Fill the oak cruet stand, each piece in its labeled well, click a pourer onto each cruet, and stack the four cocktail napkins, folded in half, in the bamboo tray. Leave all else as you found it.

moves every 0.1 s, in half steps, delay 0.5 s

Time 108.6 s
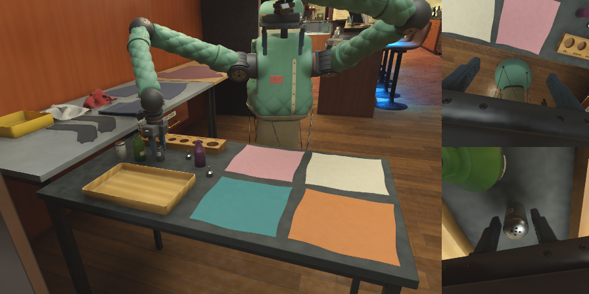C524 R433622519500600500537500593050e408508629 L552531515500600500407500537110e673505540

hold
R502496502500500500494
hold
hold
hold
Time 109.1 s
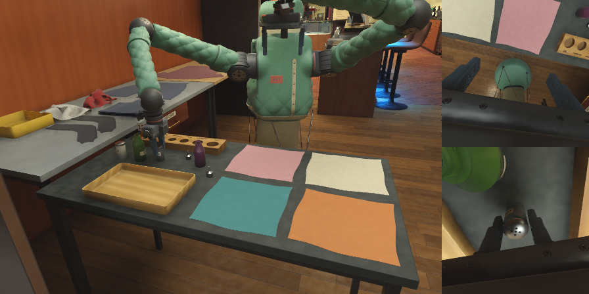C524 R433622519500600500537500593040e408508629 L552531515500600500407500537110e673505540

R502486502
R502474502
R502458502
R501446504
R502440511
R505444519
R510458536
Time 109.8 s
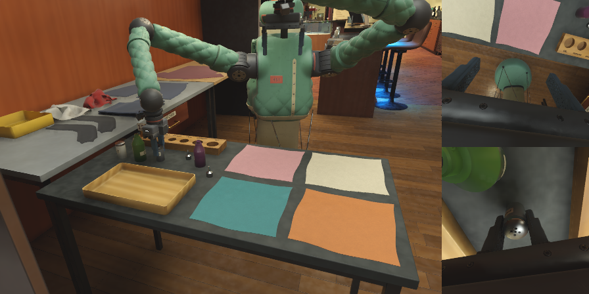C524 R433621519500600501537499593034e408508630 L552531515500600500407500537110e673505540

R514472551
R514486563500500502500
R515492571
R517496574500500500500
R519498574
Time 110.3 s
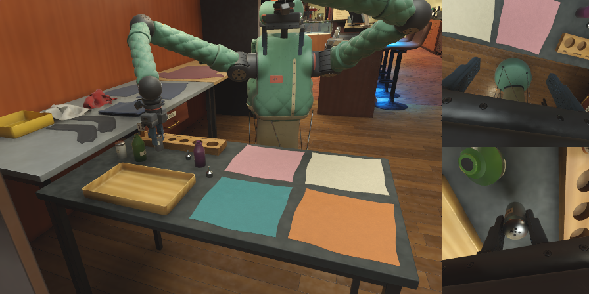C524 R433610520500600500537500593034e407505635 L552531515500600500407500537110e673505540

R517496574
R517498572
R513504559
R509512542
R507518521
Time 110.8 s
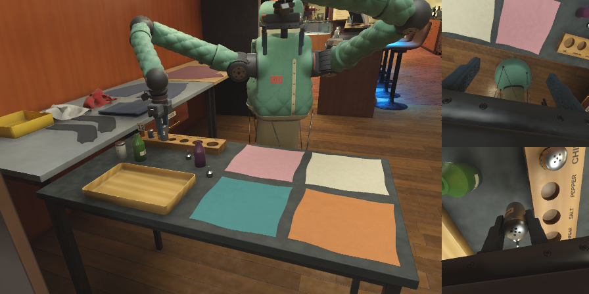C524 R437606537500600500537500593034e403507651 L552531515500600500407500537110e673505540

R503520509
hold
R502500502
hold
hold
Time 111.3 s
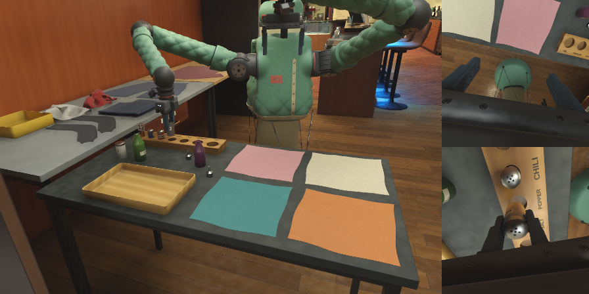C524 R441608552500600500537500593034e399512665 L552531515500600500407500537110e673506540

R502496502
R500498502
R500500502
R502502502
R501502504
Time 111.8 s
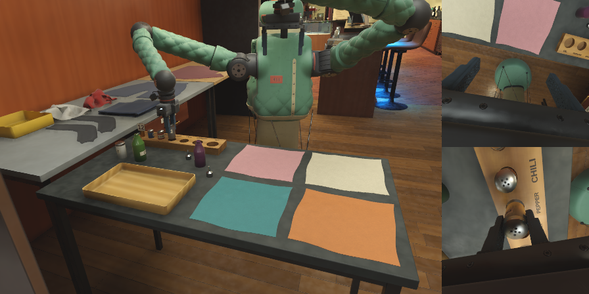C524 R441611553500600500537500593034e399513665 L552531515500600500407500537110e673506540

R501504504
R502504502
R502506502
R502506502
R502506502
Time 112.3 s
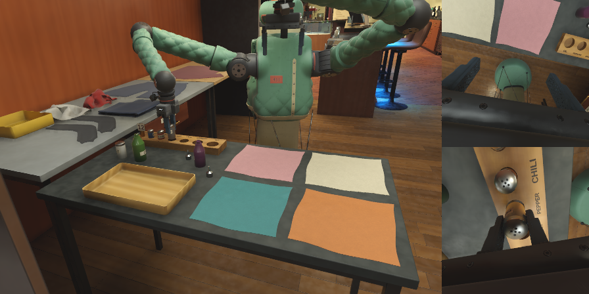C524 R441612553500600500537500593034e399513665 L552531515500600500407500537110e673506540

R502504502
R502504502
R502504502
R502504502
R502506502
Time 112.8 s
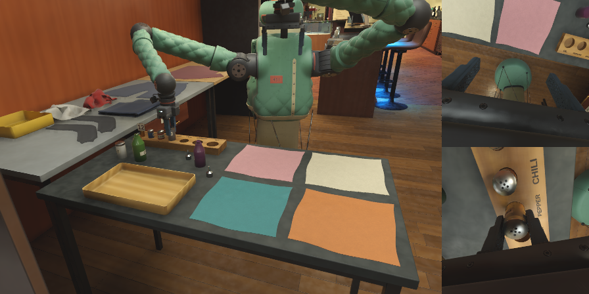C524 R441614553500600500537500593034e398514664 L552531515500600500407500537110e673506540

R502506502
R501506504
R501504504
R502504502
hold
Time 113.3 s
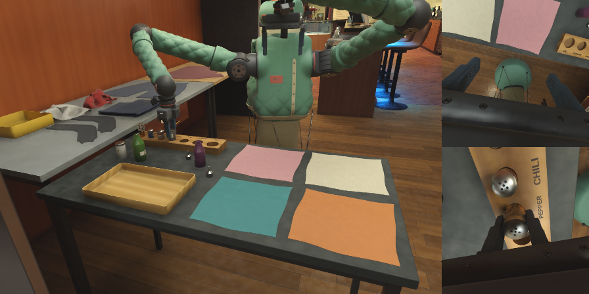C524 R441616553500600500537500593034e398515663 L552531515500600500407500537110e673506540

R502496502
hold
hold
hold
hold
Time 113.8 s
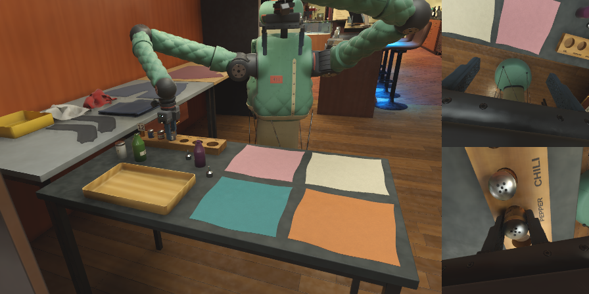C524 R441619553500600500537500593034e398516662 L552531515500600500407500537110e673506540

hold
R502496502500500500520
hold
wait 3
R500490502
R500482502
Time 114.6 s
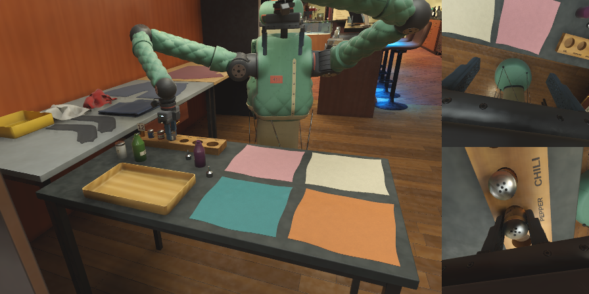C524 R441619553500600500537500593034e398516662 L552531515500600500407500537110e673506540

R502472502
R501464504
R501452504
R502446502
R502448502
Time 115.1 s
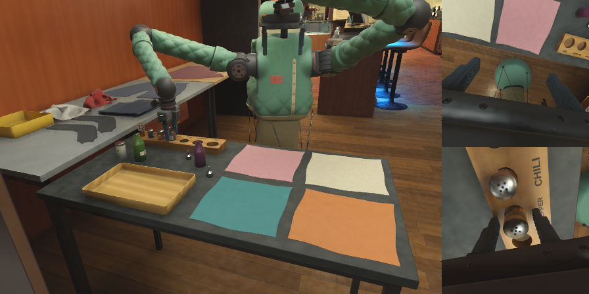C524 R441618553500600500537500593054e398516663 L552531515500600500407500537110e673506540

R502454502
R502464502
R502474502
R502484502
hold
